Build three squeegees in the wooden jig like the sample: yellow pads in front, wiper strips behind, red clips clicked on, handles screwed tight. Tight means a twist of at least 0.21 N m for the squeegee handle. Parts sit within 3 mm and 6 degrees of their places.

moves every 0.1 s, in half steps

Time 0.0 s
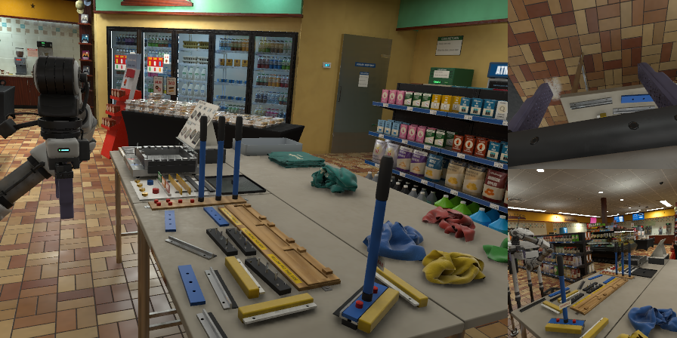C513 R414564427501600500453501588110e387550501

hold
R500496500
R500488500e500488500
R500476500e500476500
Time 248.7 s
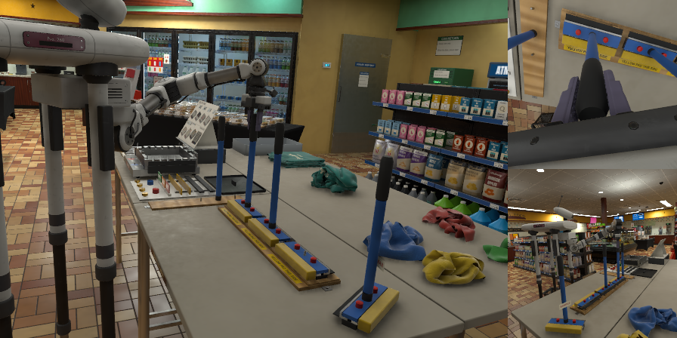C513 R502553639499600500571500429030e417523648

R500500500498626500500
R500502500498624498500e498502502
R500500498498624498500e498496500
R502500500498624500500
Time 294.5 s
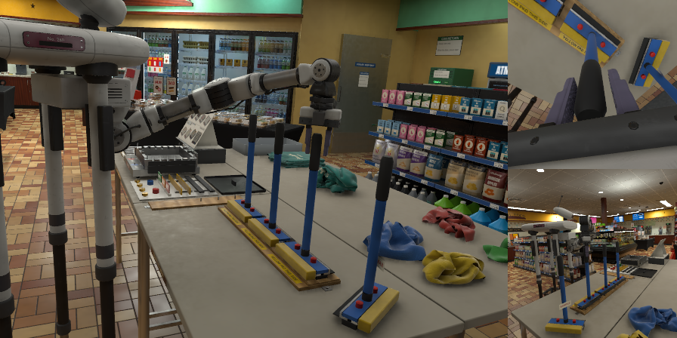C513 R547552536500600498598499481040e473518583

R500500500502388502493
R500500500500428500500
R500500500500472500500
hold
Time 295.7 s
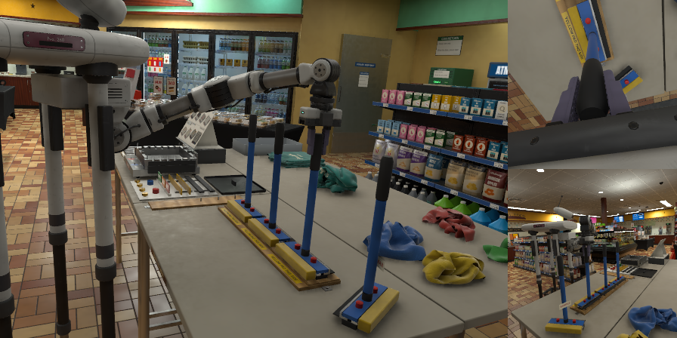C513 R547552536500600498596500528030e472517582

R500500500498596500500
R500500500498620500500
R500500500498624498500
R500500500498624498500
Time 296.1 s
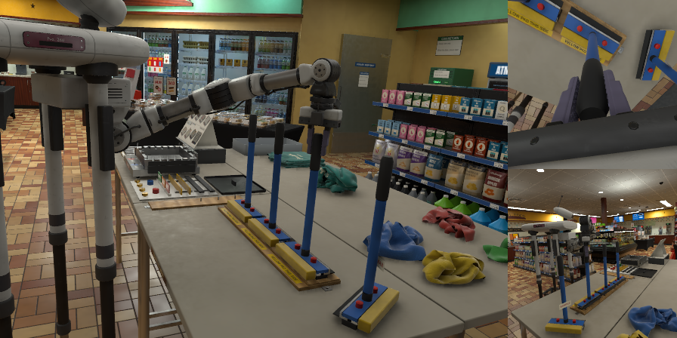C513 R547552536500600498586499449030e473518582

R500500498498624500500
R500500500498624500500
R500500500498626500500
R500500500496626499500
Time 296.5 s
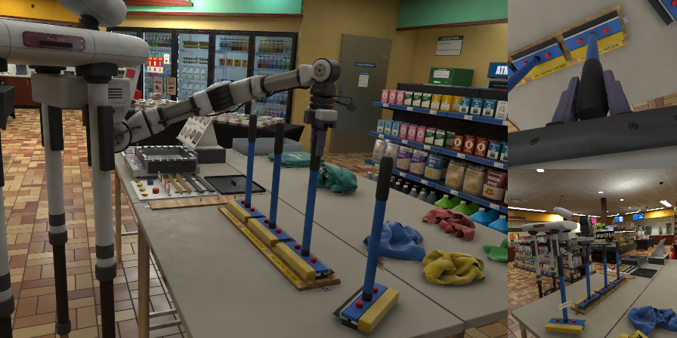C513 R547552536500600499515499401030e474520582

R500500498498624500500
R500500498498624500500
R500500500496624499500
R498500500496624499500
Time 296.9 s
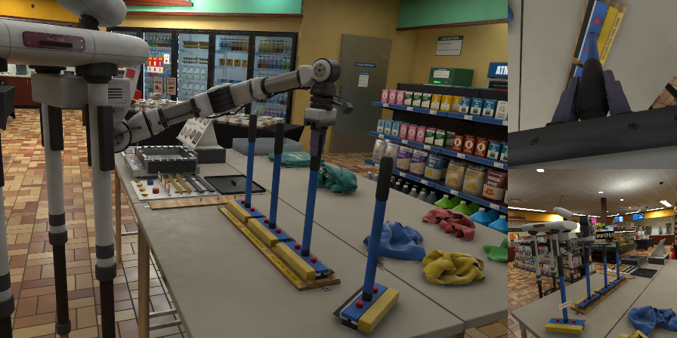C513 R547552536500600499434499425030e475522582

R498500500496624499500
R500500500496626499500
R500500500496626499500
R500500498498624500500
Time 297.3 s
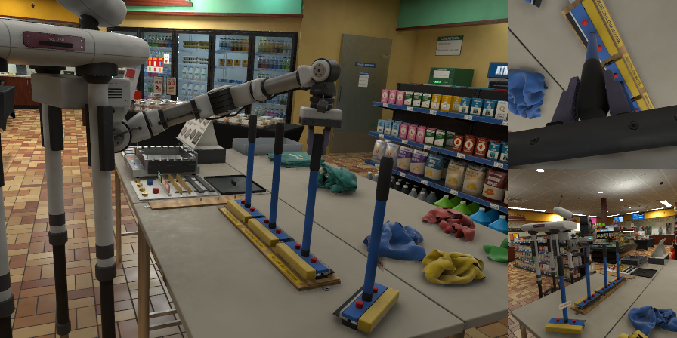C513 R547552536500600499400500502030e475523583

R500500498498624500500
R500500500498624500500
R500500500496624499500
R500500500498624500500
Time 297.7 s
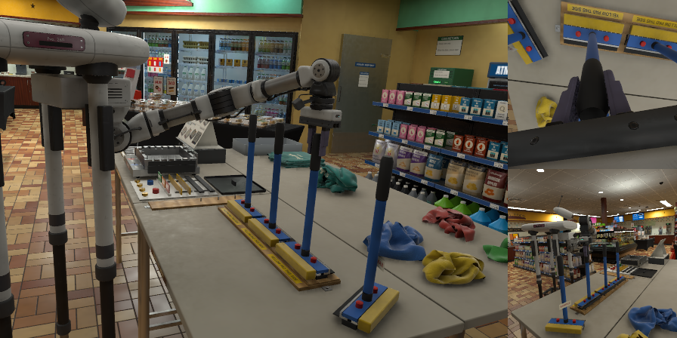C513 R547552536501600499437501578030e476524583

R500500500498626500500
R500502500498626500500
R500502500498616500500
R500500498498574500500
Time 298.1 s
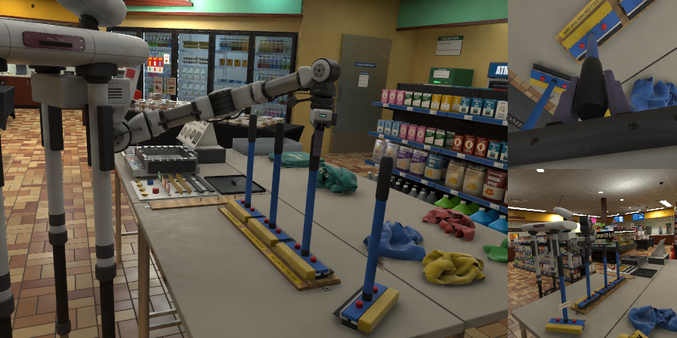C513 R547552536500600499512501599029e476526583

R500500498498532500500
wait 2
R500498500498504500521
R500498500498504500525
hold
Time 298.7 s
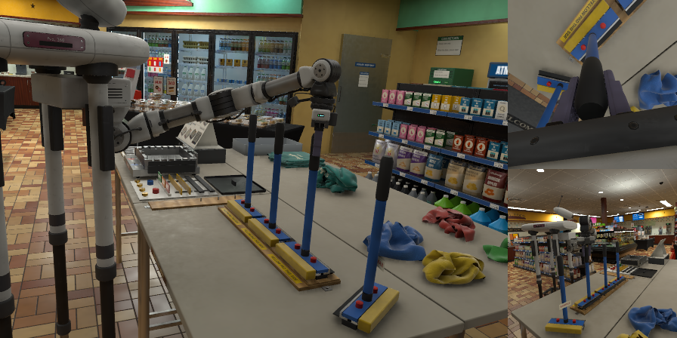C513 R547552536499600499517501598029e476526582

hold
hold
R500498500
hold
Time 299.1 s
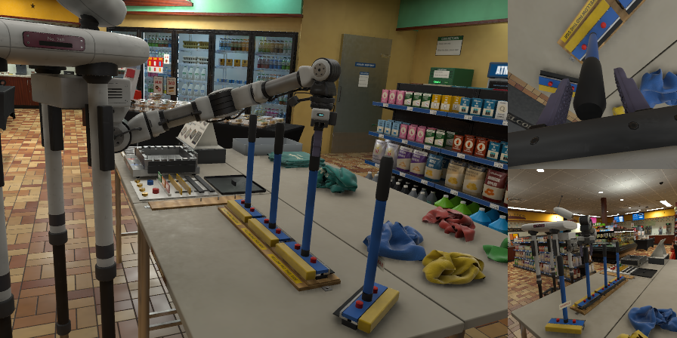C513 R547552536500600498519502598055e476526582

R500496500
R500482500
R500464500
R500444500
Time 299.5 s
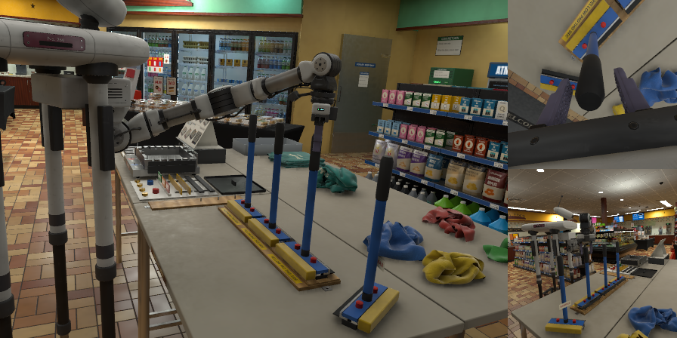C513 R547547536500600498519502598055e476524581

R500434500
R498428500502498498500
R490434502502492498505
R462452509500478500500
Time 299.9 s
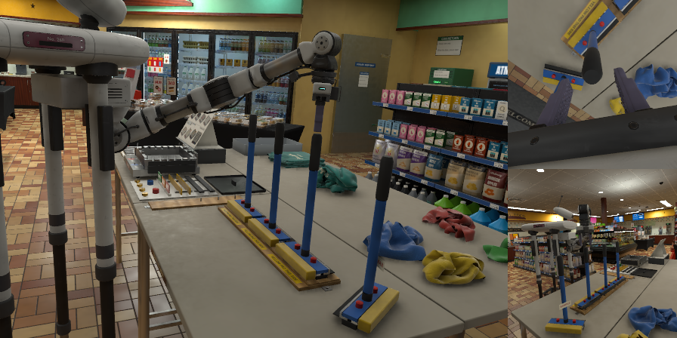C513 R545533536500600498515502599055e474516573

R433472514500464500500
R408488523502452500500
R396494523502446500500
R398498521502446502500
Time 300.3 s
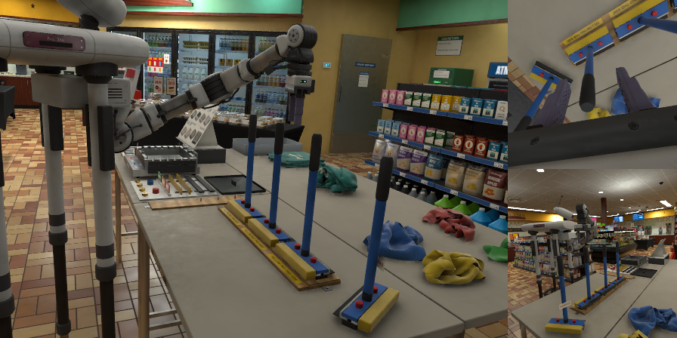C513 R527531540501600500482501598060e469514592

R408498519500450502500e460486577
R427500515500460502500
R446500512500472502500
R469500506500484502500
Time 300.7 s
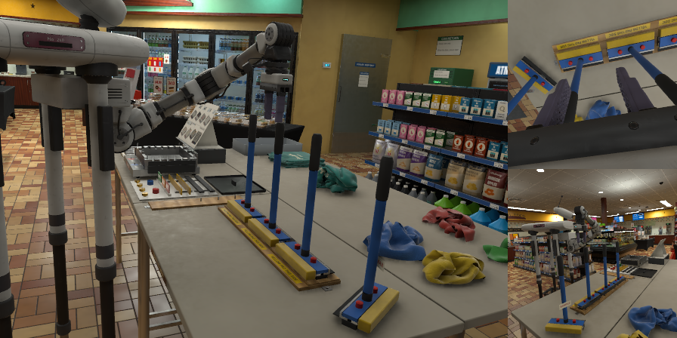C513 R513531543501600500458500591060e462512605

hold
hold
hold
hold
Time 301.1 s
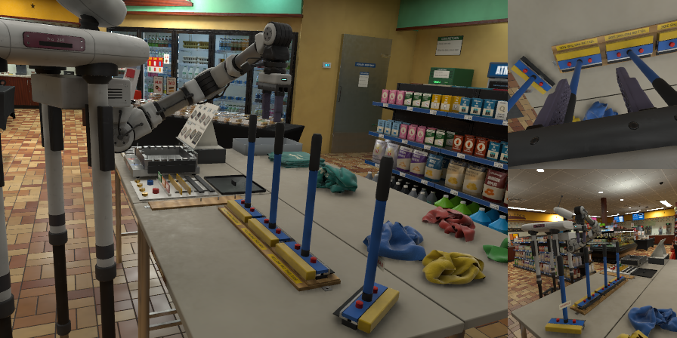C513 R512531543500600500457500590060e461512606

hold
hold
hold
hold
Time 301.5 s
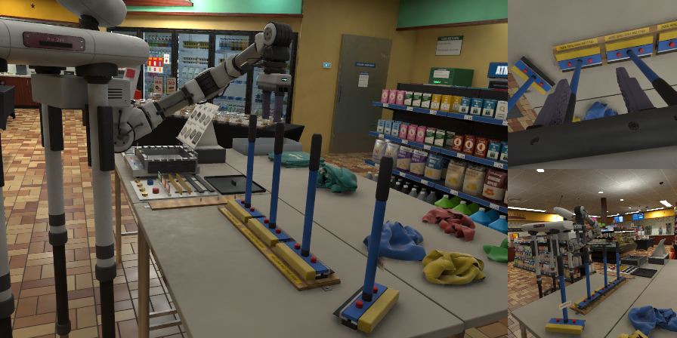C513 R512531543500600500457500590060e461512606

hold
hold
hold
hold
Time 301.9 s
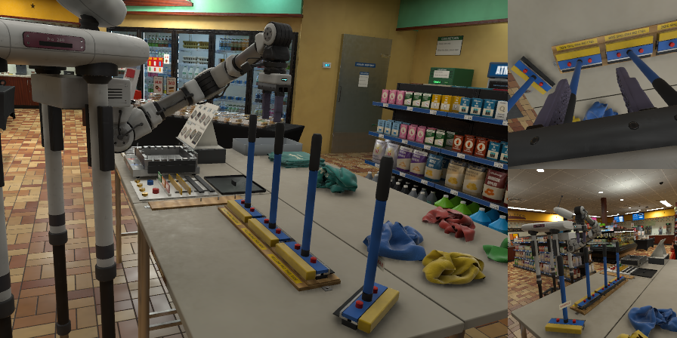C513 R512531543500600500457500590060e461512606

done
